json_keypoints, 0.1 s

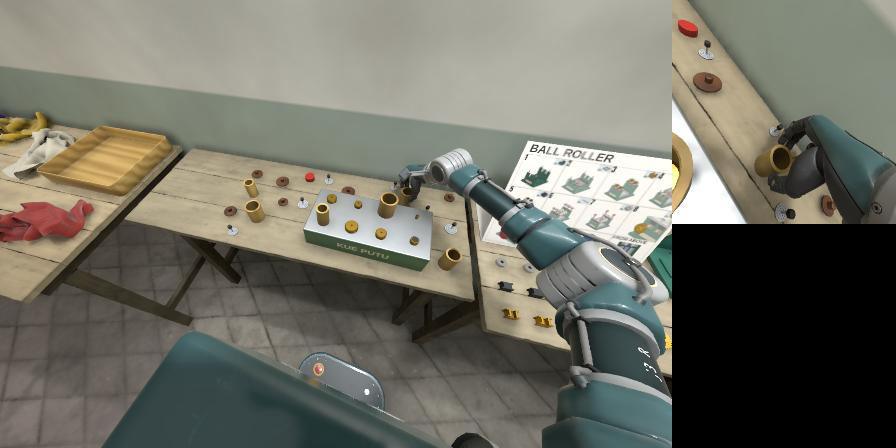R 691 -13 62, 1 1 -100, 87 50 1, 46, tips 15 16 125, 24 77 125, 7 77 125, -10 40 66, -21 39 60. Base. Camera 122 24 619, 53 21 -82, 36 -93 0
{"arm": {"points": [690.7, -14.1, 181.6, 662.6, -29.7, 61.4, 720.0, 3.5, 61.9], "thumb": [15.4, 16.0, 124.6], "index": [23.8, 77.4, 125.4], "middle": [6.6, 77.3, 125.0], "ring": [-9.7, 40.4, 66.0], "little": [-21.4, 38.9, 59.6]}, "base": [0.0, 0.0, 0.000]}

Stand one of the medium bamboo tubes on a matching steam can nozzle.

{"arm": {"points": [690.1, -13.4, 174.9, 665.7, -27.2, 54.6, 716.2, 2.2, 55.2], "thumb": [15.4, 19.3, 124.6], "index": [23.8, 72.4, 125.4], "middle": [6.6, 72.3, 125.0], "ring": [-9.8, 40.5, 65.8], "little": [-21.1, 38.9, 59.6]}}
